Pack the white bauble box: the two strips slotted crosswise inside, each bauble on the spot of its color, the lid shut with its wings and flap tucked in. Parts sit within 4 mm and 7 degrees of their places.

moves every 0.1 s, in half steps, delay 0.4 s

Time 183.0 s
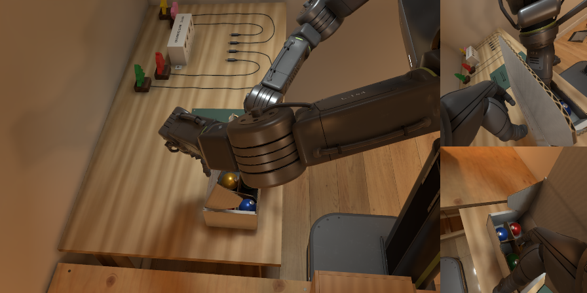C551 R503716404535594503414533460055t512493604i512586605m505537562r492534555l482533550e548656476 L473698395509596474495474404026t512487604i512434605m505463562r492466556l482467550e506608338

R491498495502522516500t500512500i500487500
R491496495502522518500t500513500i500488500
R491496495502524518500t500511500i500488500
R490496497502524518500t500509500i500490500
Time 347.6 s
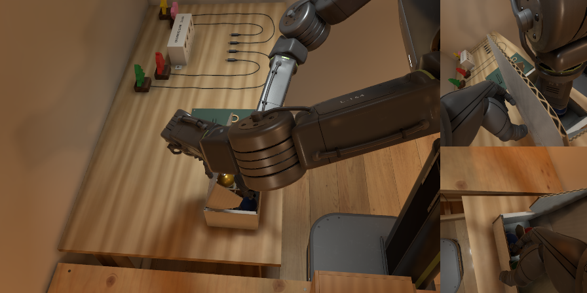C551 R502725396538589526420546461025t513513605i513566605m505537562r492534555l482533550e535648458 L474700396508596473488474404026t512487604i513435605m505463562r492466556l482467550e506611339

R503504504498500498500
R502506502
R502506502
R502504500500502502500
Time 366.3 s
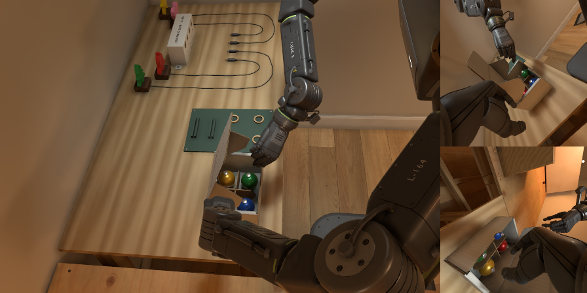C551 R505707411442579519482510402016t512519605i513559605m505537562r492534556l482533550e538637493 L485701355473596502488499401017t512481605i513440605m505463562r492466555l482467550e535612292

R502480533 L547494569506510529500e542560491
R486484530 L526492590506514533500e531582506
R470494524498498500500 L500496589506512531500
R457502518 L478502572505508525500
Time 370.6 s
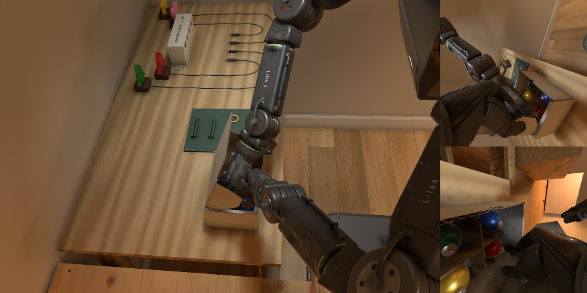C551 R478723394429570506504513401012t513522605i513557605m505536562r492534556l482533550e532643467 L495702375444582511481500402017t512481605i513440605m505463562r492466555l482467550e542625292

hold
R500500502500500502500
hold
hold
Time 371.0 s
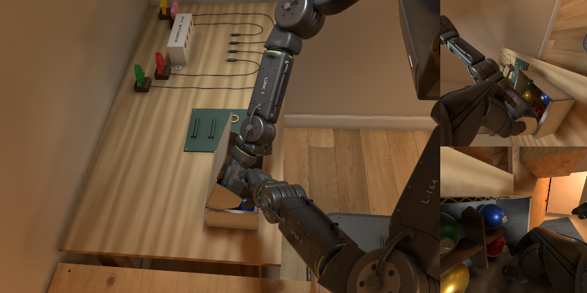C551 R475727393428569507505515401012t513522605i513557605m505536562r492534556l482533550e533645462 L495702375444582511481500402017t512481605i513440605m505463562r492466555l482467550e542625292

hold
R502502500
R502506502
R500506502500502500500
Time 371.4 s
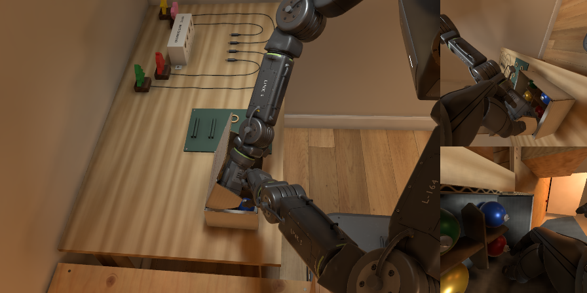C551 R474727393427568507505515401012t513522605i513557605m505536562r492534556l482533550e533645462 L495702375444582511481500402017t512481605i513440605m505463562r492466555l482467550e542625292

R502506502
R502504502
R504502503
R506500503
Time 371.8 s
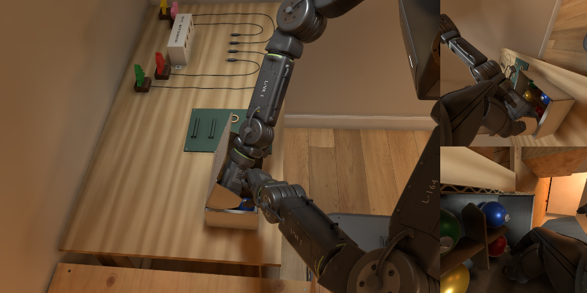C551 R474728393427568507505515401012t513522605i513557605m505536562r492534556l482533550e534646462 L495702375444582511481500402017t512481605i513440605m505463562r492466555l482467550e542625292

hold
R508498503
R508498503
R507498505500502500500
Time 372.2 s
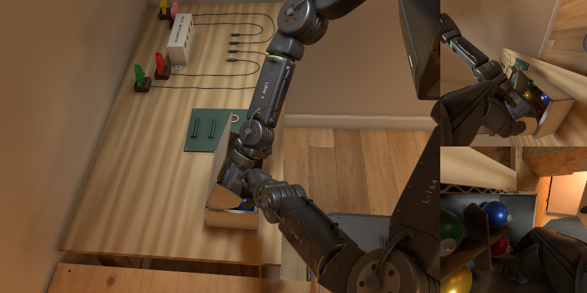C551 R474729393427568507504515401012t513522605i513557605m505536562r492534556l482533550e534646461 L495702375444582511481500402017t512481605i513440605m505463562r492466555l482467550e542625292

hold
R505500505
hold
hold
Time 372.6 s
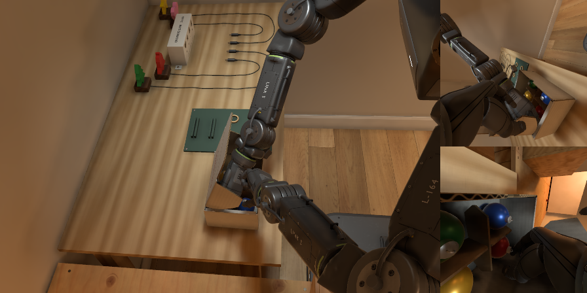C551 R475728393427568508504515401012t513522605i513557605m505536562r492534556l482533550e535647462 L495702375444582511481500402017t512481605i513440605m505463562r492466555l482467550e542625292

hold
hold
R502498500
R502496500
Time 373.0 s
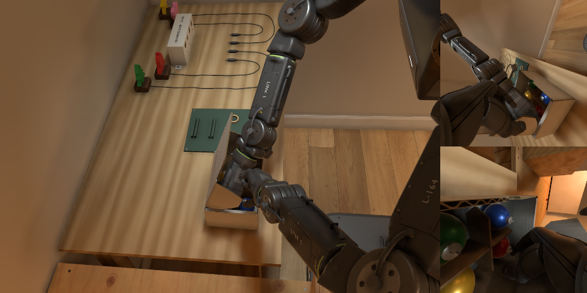C551 R475729394428568508503515401012t513522605i513557605m505536562r492534556l482533550e535647462 L495702375444582511481500402017t512481605i513440605m505463562r492466555l482467550e542625292

R500494500500500502500
R500490500500498502500
R502484500
R508478503498498500500
R515472506498498498500
R525468509496500497500
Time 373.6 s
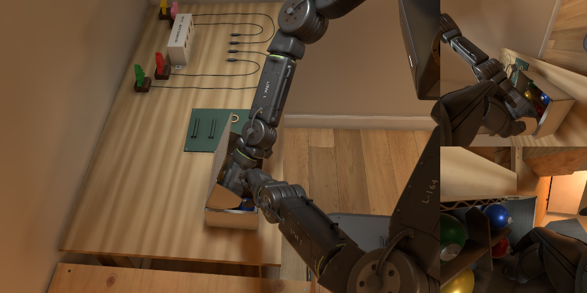C551 R475728393427568508503515401012t513522605i513557605m505536562r492534556l482533550e535647462 L495702375444582511481500402017t512481605i513440605m505463562r492466555l482467550e542625292

R531466512497500496500
R534464517495502495500e490476543
R538464519495502495500
R545460524495504493500
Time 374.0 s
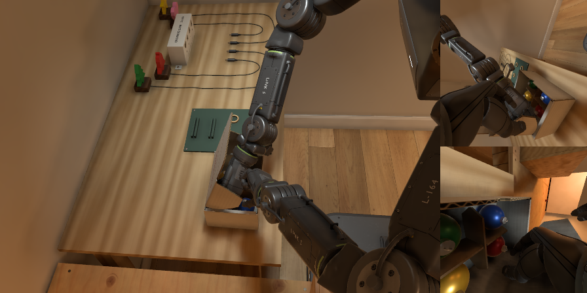C551 R477724394428569507504514401012t513522605i513557605m505536562r492534556l482533550e533644466 L495702375444582511481500402017t512481605i513440605m505463562r492466555l482467550e542625292

R554454532493504491500
R563448545491506489500
R571444558490508487500
R578442567490510485500
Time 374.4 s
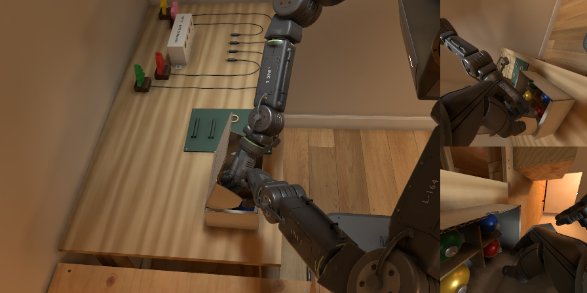C551 R482719396430571506503511401012t513522605i513557605m505536562r492534556l482533550e532641474 L495702375444582511481500402017t512481605i513440605m505463562r492466555l482467550e542625292

R583442572490512483500
R583444572490512483500e538464594
R583448572490512485500e542464590
R559456571492508487500
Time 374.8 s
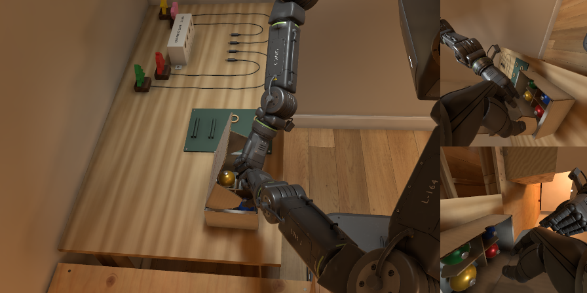C551 R493711404435576505500506400012t513522605i513557605m505536562r492534556l482533550e534636487 L495702375444582511481500402017t512481605i513440605m505463562r492466555l482467550e542625292

R523468568493506491500
R489484553
R465498534
R464506515
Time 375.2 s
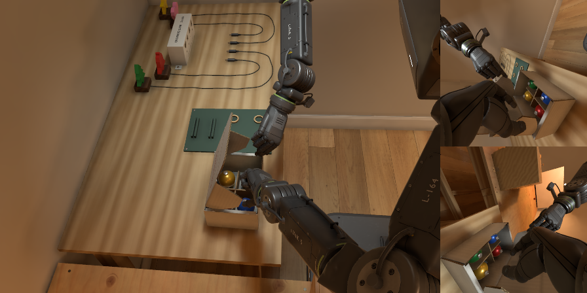C551 R506702415442581504494501400012t513522605i513557605m505536562r492534556l482533550e541631502 L495702375444582511481500402017t512481605i513440605m505463562r492466555l482467550e542625292

hold
R490502501
hold
hold
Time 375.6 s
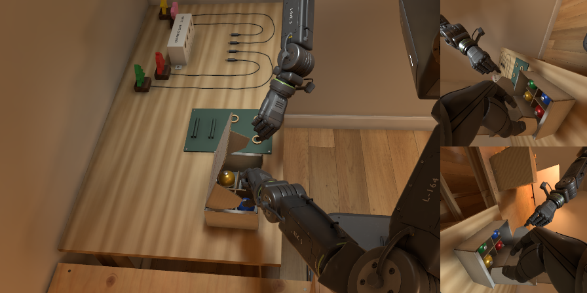C551 R503701422444583504493499400012t513522605i513557605m505536562r492534556l482533550e543627506 L495702376444582511481500402017t512481605i513440605m505463562r492466555l482467550e542625292

hold
R492504501t500498500i500502500 L494502503t500499500i500501500
R484508500 L483506506500502500500
R474510500 L475508509500502498500
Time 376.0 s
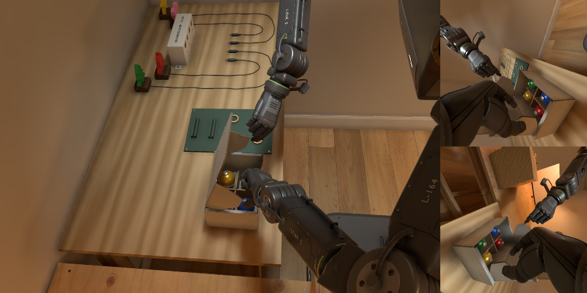C551 R501701422444583504493500400012t513522605i513557605m505536562r492534556l482533550e542626506 L495702375444582511481500402017t512481605i513440605m505463562r492466555l482467550e542625292

R470512500502500500500 L470510510
R470510500 L470510510
R472510498 L473510508498500500500
R482506500 L481506506498500500500
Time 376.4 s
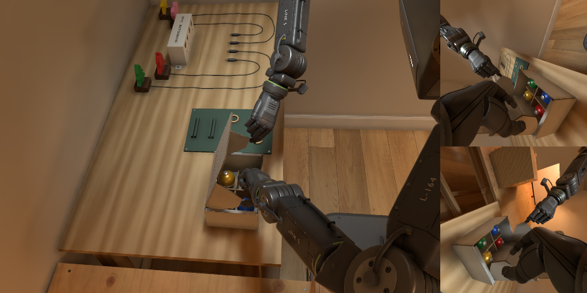C551 R499702422444583504493500400014t512521605i513558605m505536562r492534556l482533550e541627505 L493703376444582511480500402015t512480605i513441605m505463562r492466555l482467550e539625293

hold
hold
hold
hold
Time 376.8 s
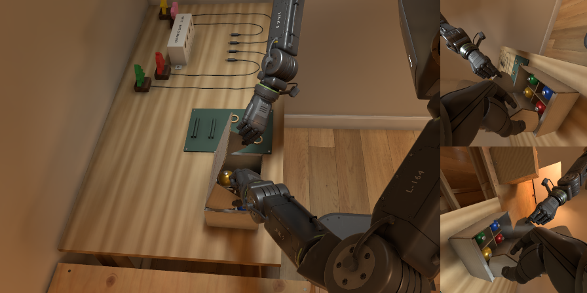C551 R494704422444583504493500400014t512521605i513558605m505536562r492534556l482533550e539627503 L488704377445583511480500402015t512480605i513441605m505463562r492466555l482467550e535624297

hold
Rt500504500i500498500 Lt500496500i500503500
Rt500506500i500496500 Lt500494500i500505500
Rt500506500i500496500 Lt500494500i500505500
Rt500505500i500496500 Lt500494500i500506500
Rt500505500i500495500 Lt500494500i500506500
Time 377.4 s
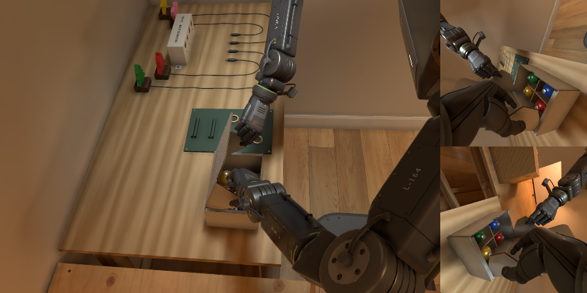C551 R494704422444583504493500400014t512521605i513558605m505536562r492534556l482533550e539627502 L488704377445583511480500402015t512480605i513441605m505463562r492466555l482467550e534624297

Rt500505500 Lt500494500i500506500
Rt500505500i500495500 Lt500494500i501506500
Rt500505500i500495500 Lt500494500i501506500
Rt500505500i501495500 Lt500497499i501506499
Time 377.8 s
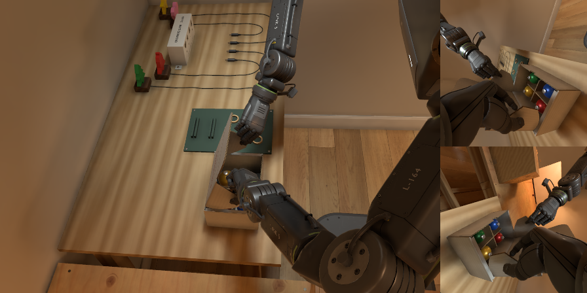C551 R494704422444583504493500400006t513527605i513554605m505536562r492534556l482533550e539627502 L488704378445583511480500402005t512473605i513447606m505463562r492466555l482467550e534624297

Rt500505500i501495500 Lt501496498i501504498
Rt500500499i501495500 Lt501491497i501507497m500500498r500500498l501500499
Rt500504498i500497499 Lt501486495i501510496m500500497l501500498
Rt501509497i501493497m500500499r500500498l500500499 Li502510496r500500497
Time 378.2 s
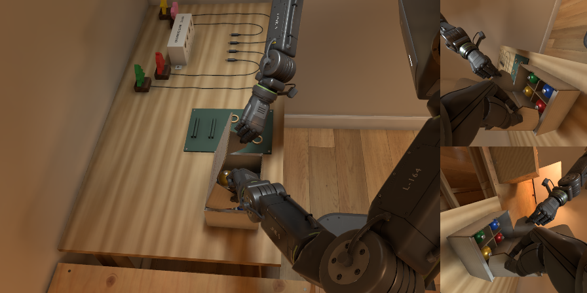C551 R494704422444583504493500400000t513532605i513548606m505536562r492534556l482533550e539627502 L488704377445583511480500402000t512467605i514454606m505463562r492466555l482467550e534624297

Rt502515495i502489495m500500497l500500498 Li502511495m500500497l500500498
Rt502516494i502491495r500500497l501500498 Lm500500497r500500498l500500498
R502500502m500500497l501500498 Lr500500498
Rt501514495m500500497r500500498l501500498 Li502511496m500500497r500500498l501500498
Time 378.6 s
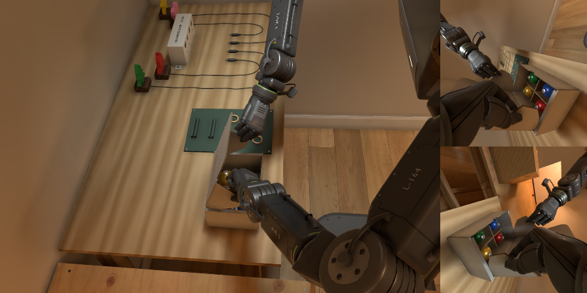C551 R494704422444583504493500400000t512533605i514545606m505536562r492534556l482533550e539627502 L488704377445583511480500402000t512466604i514455605m505463560r492466554l482467549e534624297

Rt501513495i501489495r500500498
Lm500500498r500500498l500500498
Rt502512496m500500497r500500498l500500498 Lm500500498r500500498l500500498
hold
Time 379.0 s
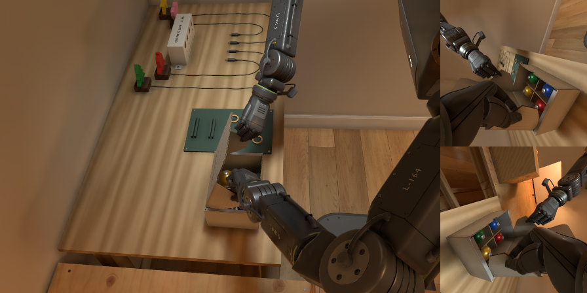C551 R494704422444583504493500400000t513535604i514546605m505537558r492534553l483533547e539627502 L488704377445583511480500402000t512466604i514455605m505463557r492466551l482467546e534624297

hold
Rm500500498r500500498l500501498 Lm500499499r499499499l500499499
L504498503
hold
Rm500501499r500501499l500501499
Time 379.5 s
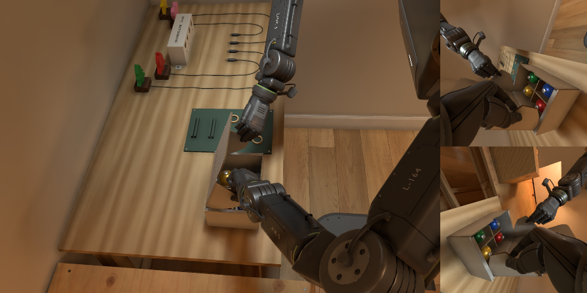C551 R494704422444583504493500400000t512535605i514546605m505537554r492533549l482533544e539627502 L488704377445583511480500402000t512466604i514455605m505463553r492466548l482466544e534624297

Lr500499499l500499499
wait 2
R503498494500504500500r499501499 L505498507500496500500
R501500490500508500500 L505498511500492500500
R502500484500510500500 L506500515500490500500
R502502482500510502500 L508502517502490502500
R504504482499506506500 L509504519501494506500
R506508483501504510500 L512508518501496510500
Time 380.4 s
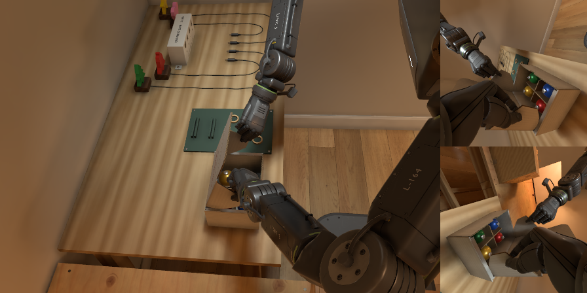C551 R494704422444583505492500400000t513535605i514546605m505538553r492535547l482535543e539627502 L488704378445583510481500402000t512466604i514455605m505462553r491465547l482465543e535625297

R512514485502502516500 L516514514502498516500
R517520490501500520500 L519520509503500521500
R519524494503500523500 L520522503503500523500
R519522496501500520500 L518522500503500523500
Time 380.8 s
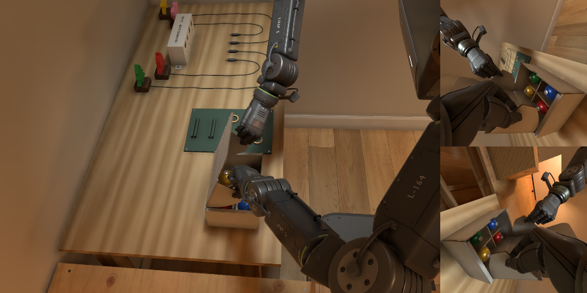C551 R494705419443582507487500401000t513535605i514546605m505538553r491535547l482535543e539631500 L489705380443582508486500401000t513466605i514455605m505462553r491465547l482465543e539631297

R514516498502500516500 L514516500
hold
hold
L502500500500500502500
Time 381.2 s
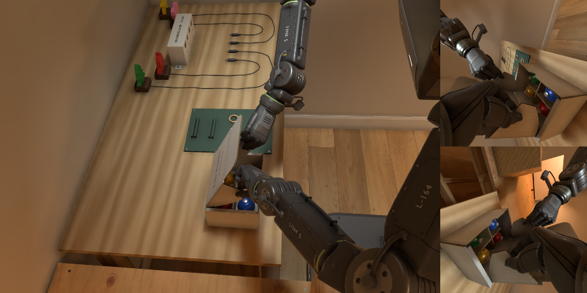C551 R496708417435575509487500401000t514535605i514546605m505538553r491535547l482535543e544638499 L491708382435576509486500401000t514466605i514455605m505462553r491465547l482465543e547639297

hold
hold
hold
R504506499501500504500t499512495i502488495r500501500 L506506501501500506500
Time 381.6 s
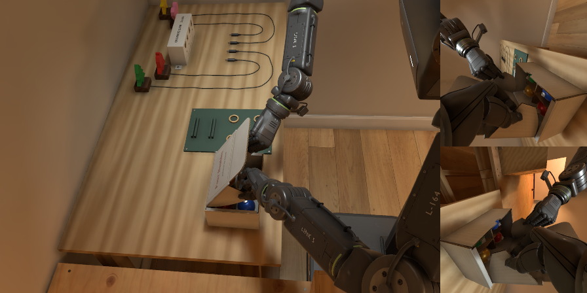C551 R497709417431572509487500401000t514535605i514546605m505538553r491535547l482535543e547641499 L492709382431572510486500401000t514466605i514455605m505462553r491465547l482465543e550642298

R508514497501500510500 L510514501502500512500
R512522498502500516500 L514522500502500518500
R514526500503500523500 L514526498503500523500
R514528500503500523500 L514528498503500523500
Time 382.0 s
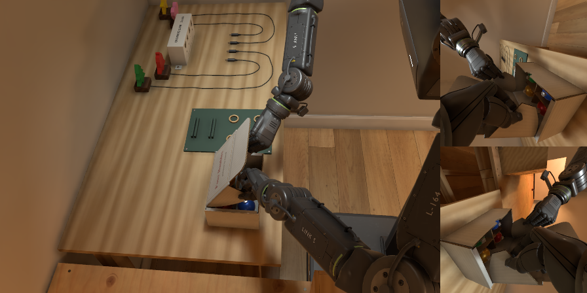C551 R497709417431571509487500401000t514535605i514546605m505538553r491535547l482535543e547641499 L492709381431571510486500401000t514466605i514455605m505462553r491465547l482465543e551642298

R514526502503500523500 L515528496503500523500
R512520504502500516500 L511522493502498516500
R509514507501500510500 L507516491
Re504504501 L505508493499498506500
